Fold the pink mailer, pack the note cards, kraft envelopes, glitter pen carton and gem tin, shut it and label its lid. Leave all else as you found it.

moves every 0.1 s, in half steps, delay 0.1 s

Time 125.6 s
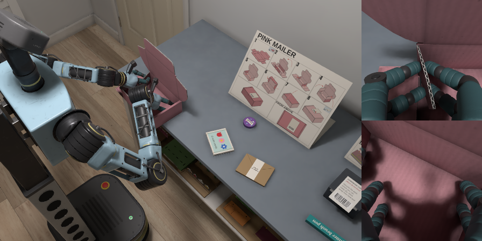C553 R466788492521584549592500461104t519440631i519560631m481561631r481441632e467762393 L450785523561563548563499422001t519509628i519492627m481499621r481513629e346759524

hold
Rm500496501r500502501 L500520504494500508500t500497498i500510495m500499503r500485493
L500512502490500516500t500493496i500515492m500504500r500479489
Rm500496501 L500504502484500522500t500498499i500509496m500499503r500485493
Rm500496501r500501500 L500498502484502522500t500507503i500496502m500488507r500498499
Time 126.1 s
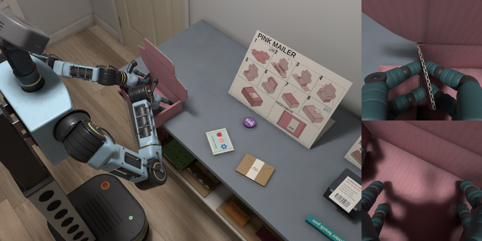C553 R466788492520585549592500461104t519440631i519560631m481560631r481441632e467762393 L450786524559566547563499422000t519508626i519493626m481500621r481513629e347759524

L500496500488502518500t500512505i500487505m500480509r500507502
Lt500512504i500485505m500478509r500508502
Li500487503m500476508r500508502
Li500494501m500474507r500504501
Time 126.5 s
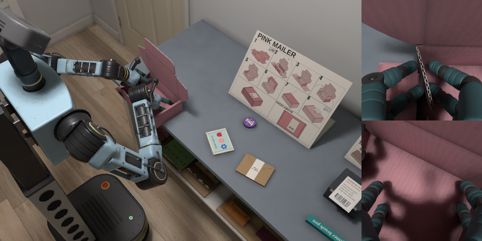C553 R466788492521585549592500461104t519440631i519560631m481560631r481440631e467762393 L450785523552575541563500422018t519518631i519484630m481495625r481518630e351758524

Li500499500m500475506r500501500
Lt500495500i500505500m500495503r500495500
Rm500497501r500501501 Lm500504500
Lt500495500i500505500m500507499r500495500
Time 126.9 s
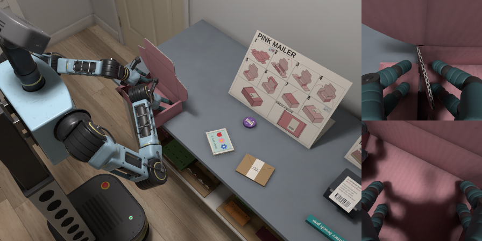C553 R466788492521585549592500460104t519440631i519560631m481560631r481440631e467762393 L450785523551575542563500422022t519519631i519480631m481474632r481519631e351758525

Lt499495500i500505500m500508499r500495500
Lt499495500i500505500m500508499r500499500
Lt500495500i500505500
Lt500495500i500505500m500508499
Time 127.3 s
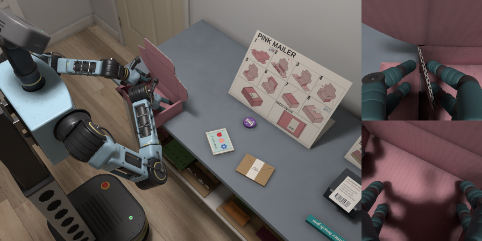C553 R466788492521585549592500461104t519440631i519560631m481560631r481440631e467762393 L450785524551575542563501422010t518513631i519486631m481476632r481517632e351758525

Lt500495500i500505500m500508499
Rr500500501 Lt500495500i500505500
Lt500500499i500505500m500509499
Rm500498501 L502506500i500505500
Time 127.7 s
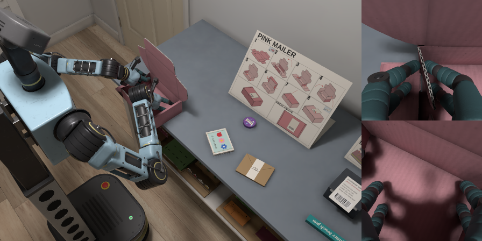C553 R466788492521585549592500461104t519440631i519560631m481560631r481440631e467762393 L450785524551575542563501422002t518509632i519491631m481477632r481518632e351758525

Li500500499
Li500500499m500510498
Rr500500499 Lt500500501
hold
hold
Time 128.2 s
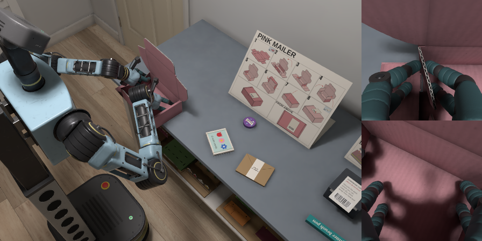C553 R466788492521585549592500461104t519440631i519560631m481560631r481440632e467762393 L450785524551575542563501422003t518511631i519492631m481478633r481518632e351758525

Rr500499500 Lt500500499
hold
Lt500494497i500506497m500511496r500492497
Rm500499500 Lt500483492i500521488m500528488r500476489
Lt500475486i500533477m500540477r500463478
Lt500474484i500537471m500539475r500461474
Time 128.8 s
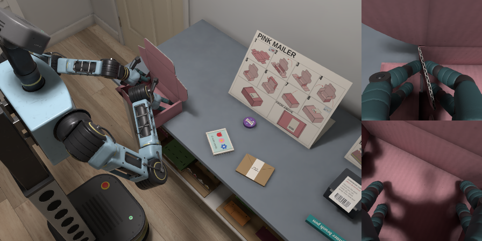C553 R466788492521585548592500460104t519440631i519560631m481559631r481440631e467762393 L450785524551575542563501422000t518508630i519493630m481482631r481515631e351758525

Li500539469m500519489r500466477
Li500537472m500513493
hold
Rm500499500 Li500537471
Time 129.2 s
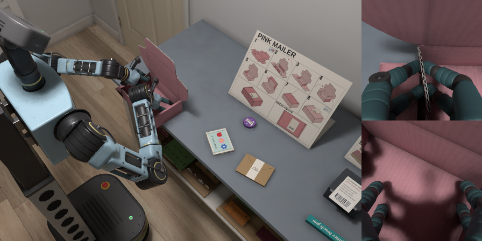C553 R466788492521585548592500461104t519440631i519560631m481560631r481440631e467762393 L450785524551575542563500422000t519505629i519493630m481498625r481510629e351758524

hold
hold
L500506500502502496500t500481489i500533477m500507498r500473483
L500510498506502492500t500484491i500529481m500502501r500477487
Rm500499501 L500514498512502486500t500486492i500527483m500498502r500480489
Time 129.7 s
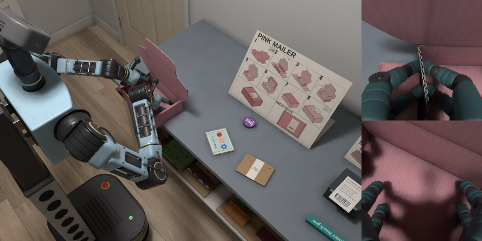C553 R466788492521585548592500461104t519440631i519560631m481560631r481440631e467762393 L450785524552574542563499423000t519505629i519493630m481497626r481510629e351758524

L502516498514502484500t500487493i500525485m500495504r500482491
L502520500514502484500t500488494i500524486r500484492
Rr500499500 L502524502512502488500t500489494i500523486m500495504r500485492
L504528504508502492500t500490495i500521489m500505498r500486493
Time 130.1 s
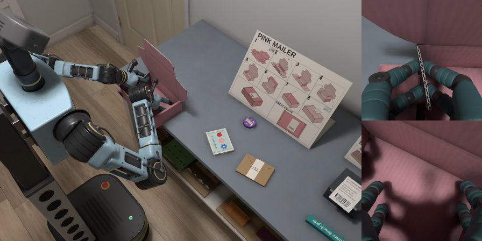C553 R466788492521585549592500460104t519440631i519560631m481560631r481440631e467762393 L450785523558566547563499422000t519505629i519491631m481497625r481510629e348759523

Rm500499500 L504532504i500520490m500504499
Rm500500499 Lt500491496m500503500r500486494
Rm500501500 Li500519490r500486494
Rm500501500 Lm500502501r500487494
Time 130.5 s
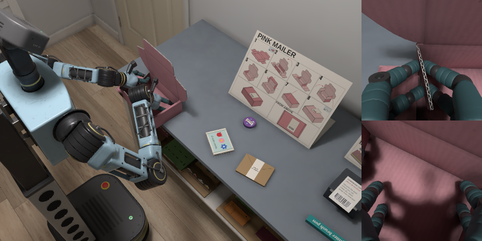C553 R466788492521585549592500461104t519440631i519560631m481560631r481440631e467762393 L450786523560563549563500422000t519506630i519491631m481498624r481511629e346760523

Rm500500501r500498499
Li500519491
hold
Rm500500499
hold
L502530504t499494497i500515493m500498503r500490496
L502532504t499496498i500512494m500496503r500493497
Rr500498500 L502534504500502500500t499497499i500511496m500494505r500495499e490508488
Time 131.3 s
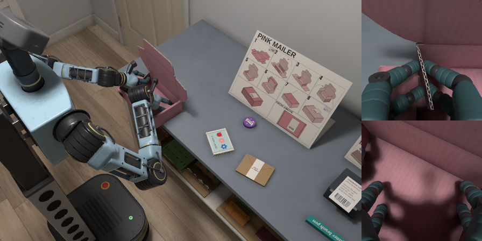C553 R466788492521585549592500461104t519440631i519560631m481560631r481440631e467762393 L450786523560563549563500422000t519506630i519491631m481498624r481512629e346760523

L502534504i500509496m500493505r500496499e488512482
L502534504t500498499i500508497m500492505r500496499e488512482
Rr500498500 Lt500498499m500491505
Li500507498r500497499
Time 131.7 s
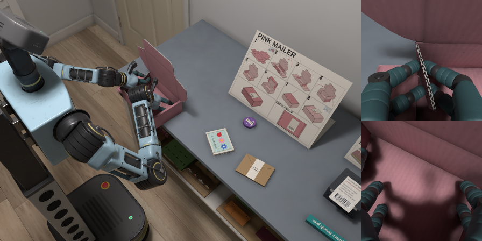C553 R466788492521585549592500461104t519440631i519560631m481560631r481440631e467762393 L450786523560564548563499422000t519506630i519491631m481498624r481513630e346761521

Rm500500501 Lm500490506
Rr500498500
Lt500499500r500497499
Li500507497
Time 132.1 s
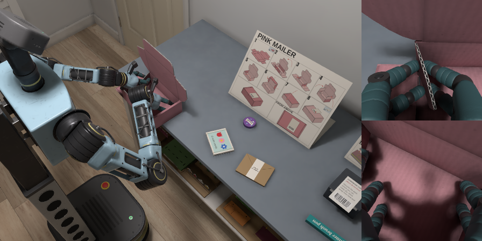C553 R466788492521585549592500461104t519440631i519560631m481560632r481439631e467762393 L451787523559565547563500422000t519506630i519490631m481497624r481514630e347761521

Rr500499500
Rm500501499 Lr500497499
hold
L500524506i500505498m500493504r500498499
Rr500499500 L496512508500500502500t500499500i500502500m500498502r500499500
Rr500499500 L492496510494500508500t500501500i500499500m500499500r500501500
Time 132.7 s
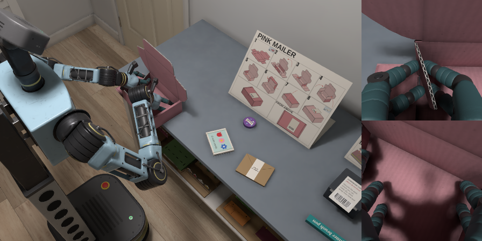C553 R466788492521585549592500461104t519440631i519560631m481560631r481440631e467762393 L451787523558566547563500422001t519507630i519490631m481498624r481514630e347761521

L492478508492502510500t500503500i500496500m500496501r500503500
Rr500499500 L492458504492502510500t500500499i500499500m500498501r500499500
Rm500501500r500501500 L488436500t500500499i500498500m500497501r500500499
Rr500501500 L484422496t500506499i500493500m500493501r500503499e512484518
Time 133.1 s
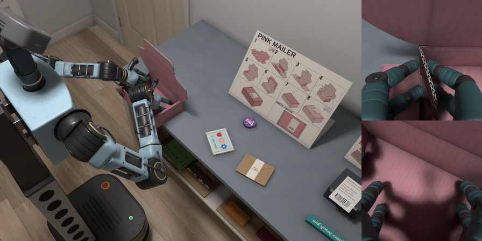C553 R466788492521585548592500460104t519440631i519560631m481560631r481439631e467762393 L450783524555571544562500422007t519511631i519488631m481496625r481519631e348760522

L476412494502500500500t500513500i500489500m500485504r500509499e508482520
L472410494500498496500t500502501i500504500m500494506r500500499e504482520
L472430500482494494500t500502501i500506500m500495505r500499500
Rr500502501 L478454512464488489500t500501500i500506500r500501500
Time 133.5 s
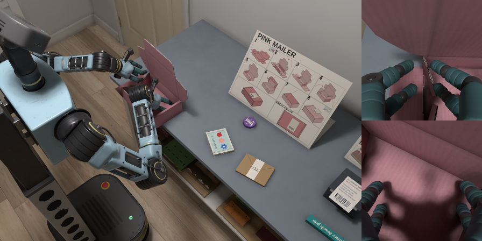C553 R466788492521585548592500460104t519440631i519560631m481560631r481439631e467762393 L446769523555571543563499422018t519518631i519484632m481486629r481524631e349758525

L480472520450484487500i500506499m500503501r500502500
L482482524444482485500i500506499m500504500r500502500
L480488524440482485500i500506500m500505500
L480494526440480485500i500505500m500505500
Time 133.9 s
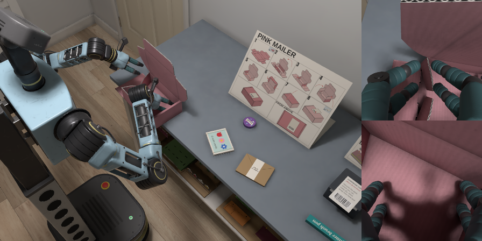C553 R466788492521585548592500460104t519440631i519560631m481560631r481439631e467762393 L442764526558578525569470434012t519520631i519492631m481489631r481525631e344758524

Rr500503501 L478498526440480485500m500505500
L478502526440480485500m500505500e462508481
L478506524440480487500t500498500i500503499m500503499r500497500
L478510524440480487500t500492498i500510495m500509495r500488497
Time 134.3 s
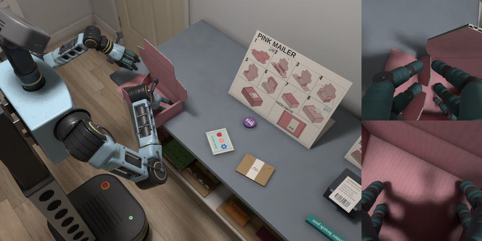C553 R466788492521585548592500460104t519440631i519560631m481560631r481439631e467762393 L439764529562578507571448453009t519520631i519495631m481494631r481525631e340759522

L478512524440480485500t500495500i500501500m500502500r500495500
Rr500504501 L478512522444482485500t500496500i500498501r500496500
L484508516460488489500t500497501r500498501
Lt500496500r500497501
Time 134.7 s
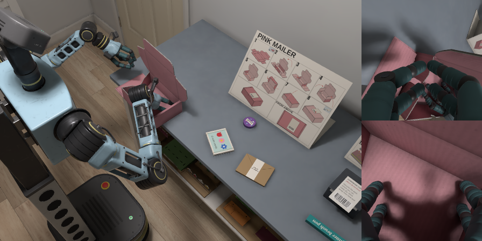C553 R466788492521585548592500460104t519440631i519560631m481560631r481439631e467762393 L435766533568572489570431480001t519514631i519498630m481497630r481519630e335762517

Lt500496501r500497501
L502500500498498500500t500495500r500496500
L502500498t500495500r500495500
Lt500494499r500495500
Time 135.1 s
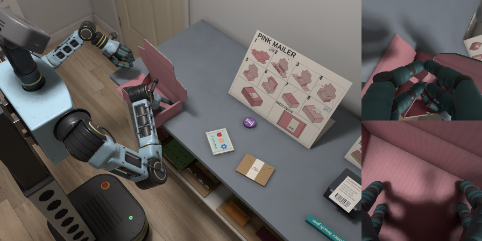C553 R466788492521585548592500461104t519440631i519560631m481561631r481439631e467762393 L435766533570570486569429486000t519509631i519495631m481496631r481514631e334762516

Lr500495500
L504510490r500495500
L508528474500496500500r500495500
L513544460500494500500r500495500
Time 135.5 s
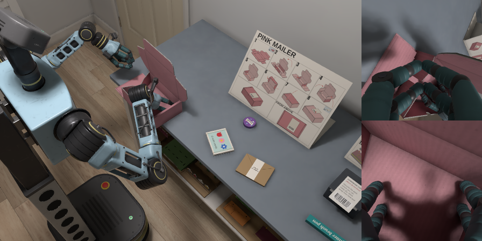C553 R466788492521585548592500461104t519440631i519560631m481561631r481439631e467762393 L435767532570570486569429487000t519507631i519494632m481495631r481509631e334763515

Rm500499501r500504502 L513552450500492500500i500503499m500502499r500497499
L517552448500492500500t499495498i500507497m500506497r500495497
L521550444500492500500r500495497
Rr500505501 L527544442500492500500e515530440
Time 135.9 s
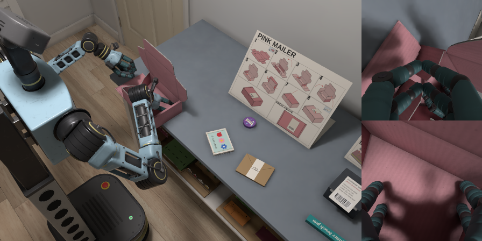C553 R466788492521585548592500461104t519440631i519560631m481560631r481439631e467762393 L437775525570570489570429489000t519506631i519494631m481495631r481508631e332765510

L533538443500492500500t500496498e535538423
L543528445e553540417
L553518451i500506497m500505498e565532425
L559508467t500497498e575524441
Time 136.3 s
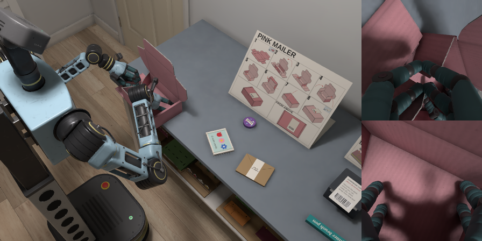C553 R466788492521585548592500460104t519440631i519560631m481561631r481440631e467762393 L443781516571570492570429492000t518506631i519494631m481496631r481508631e336771499

L562502489r500496498e581516457
L558502505t500493497i500511495m500510495r500490495e574508475
Rm500498500 L548500513m500510496r500491496
L532500513
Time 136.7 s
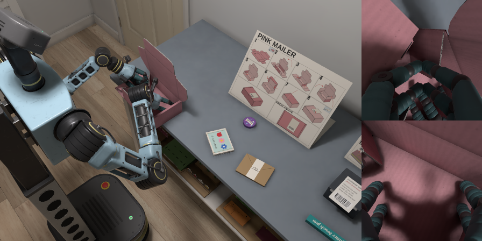C553 R466788492521585548592500460104t519440631i519560631m481561631r481439631e467762393 L453782515570570492570429492000t518506631i519495631m481496631r481508631e351774491

L518500508r500491496
Rr500506502
hold
hold
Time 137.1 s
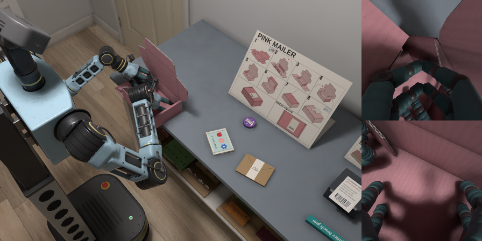C553 R466788492521585549592500461104t519440631i519560631m481560631r481439631e467762393 L455781516570570492570429492000t518506631i519495631m481496631r481508631e353774491

Rm500498501
hold
hold
Rr500507502 L502502502
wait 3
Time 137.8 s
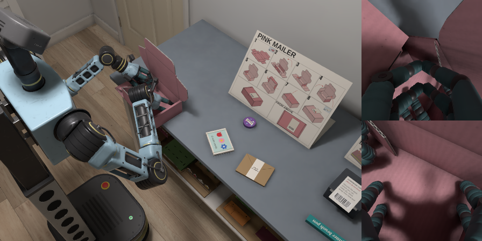C553 R466788492521585549592500461104t519440631i519560631m481560631r481439631e467762393 L455782516571570492570429492000t518506631i519495631m481496631r481508631e353774491

L480492508
L460482515
L448468523
Rm500497501 L448458529t500492496i500513494m500511494r500489495
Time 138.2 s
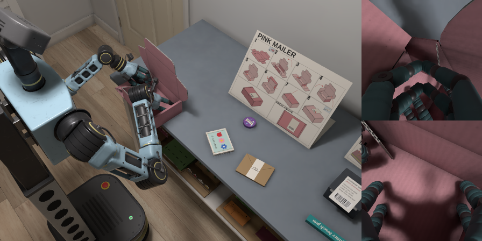C553 R466788492521585549592500461104t519440631i519560631m481560631r481439631e467762393 L453780517571570492570429492000t518506631i519495631m481496631r481508631e352774491

Rr500508502 L455448531t500490496i500515493m500513493r500486494
Rm500497502 L459444531m500514492r500486493
L460442529t500489495i500516492m500515492r500485493
L454446529t500488494i500518490m500516491r500483491
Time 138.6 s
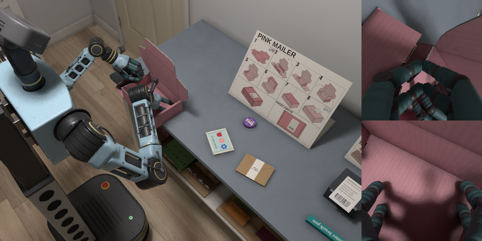C553 R466788492521585549592500461104t519440631i519560631m481561631r481439631e467762393 L445773522571570492570429492000t518506631i519495631m481497631r481508631e349773494

L448454529i500519490m500517491r500482491
L443460531t500487493i500520489m500518489r500481490
L439464531t500490495i500517491m500515492r500485492
L442468529t500497498i500507496m500505497r500495497
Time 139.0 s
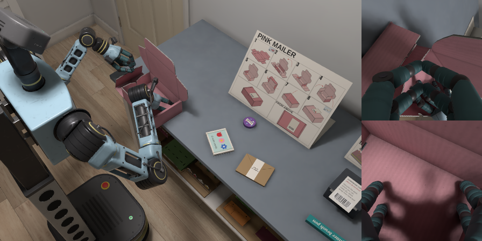C553 R466788492521585548592500460104t519440631i519560631m481561632r481440631e467762393 L436765527571570492570429492000t518505631i519495631m481497630r481508631e347772498

Rm500496501r500508502 L458478519t500498499i500504498m500503499r500497499
L478488510500500502500t500498499m500502499
Rm500496500 Li500504498m500503498r500497498
Lt500498499i500504498m500503498
